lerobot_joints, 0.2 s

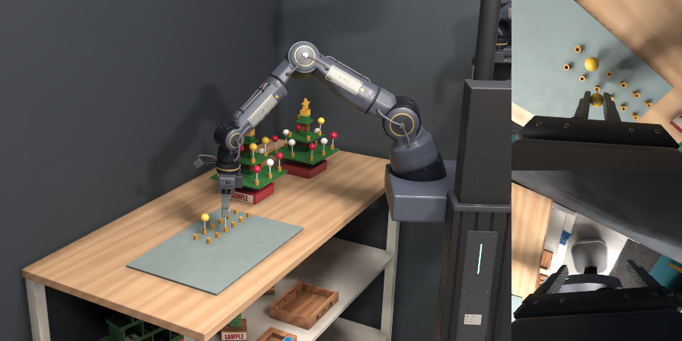R joints -24 9 5 103 -18 79 35, 358 -118 360, 0 0 -100, 0 -100 0, 110. L joints 86 41 -34 77 36 49 -33, -85 707 76, -4 6 -100, 100 9 -4, 23. Torso joints 573. Base. Camera -2098 464 962, 93 7 -35, 8 -100 0
{"right_j1.pos": -24.4, "right_j2.pos": 8.8, "right_j3.pos": 5.4, "right_j4.pos": 103.5, "right_j5.pos": -18.5, "right_j6.pos": 78.7, "right_j7.pos": 35.1, "right_grip.pos": 100, "left_j1.pos": 86.0, "left_j2.pos": 40.9, "left_j3.pos": -33.7, "left_j4.pos": 76.5, "left_j5.pos": 36.0, "left_j6.pos": 48.6, "left_j7.pos": -32.9, "left_grip.pos": 21, "t1.pos": 572.8, "forward.pos": 0.0, "left.pos": 0.0, "turn_left.pos": 0.0}

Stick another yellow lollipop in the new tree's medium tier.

{"right_j1.pos": -24.3, "right_j2.pos": 8.8, "right_j3.pos": 5.3, "right_j4.pos": 103.5, "right_j5.pos": -18.5, "right_j6.pos": 78.6, "right_j7.pos": 35.0, "right_grip.pos": 100, "left_j1.pos": 83.5, "left_j2.pos": 36.1, "left_j3.pos": -35.1, "left_j4.pos": 79.8, "left_j5.pos": 33.5, "left_j6.pos": 49.7, "left_j7.pos": -32.9, "left_grip.pos": 20, "t1.pos": 573.0, "forward.pos": 0.0, "left.pos": 0.0, "turn_left.pos": 0.0}
